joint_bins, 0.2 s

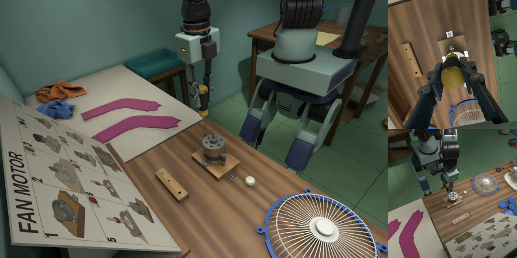R joints -35 20 -47 118 18 50 69, 432 -44 1006, 0 -1 -100, -100 2 0, 30. Torso joints 380. Base. Camera 789 385 1338, -46 -63 -63, -76 65 -10

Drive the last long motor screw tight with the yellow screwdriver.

113 139 105 124 144 137 198 38 128 128 128 128
